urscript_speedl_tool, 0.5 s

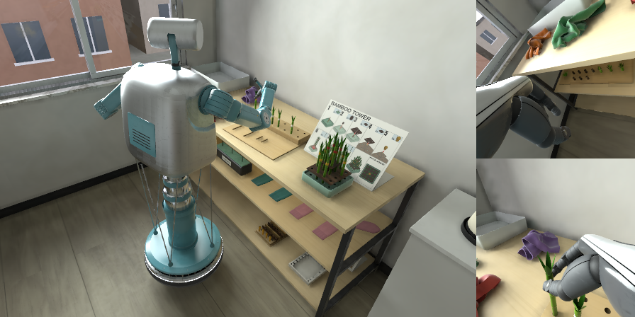R 131 719 1688, -56 71 44, 61 0 79, 0, tips 15 36 124, 17 57 125, 6 44 65. L -481 821 1728, 0 100 0, -6 0 -100, 12, tips 15 -27 124, 15 -67 125, 6 -43 74. Base. Camera 879, 1 57 82, 100 -2 0

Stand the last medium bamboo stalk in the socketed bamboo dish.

speedl(in_tool([0.038, -0.082, -0.114, -0.10, 0.00, 0.07]), a=5) # right
rq_move(255) # right
set_thumb([0.000, 0.000, 0.000]) # right
set_index([0.000, 0.000, 0.000]) # right
set_middle([0.000, 0.000, -0.002]) # right
speedl(in_tool([0.000, 0.000, 0.000, 0.00, 0.00, 0.00]), a=5) # left
rq_move(221) # left
set_thumb([0.000, 0.000, 0.000]) # left
set_index([0.000, 0.000, 0.000]) # left
set_middle([0.000, 0.000, 0.000]) # left
set_base([0.000, 0.000, 0.000])
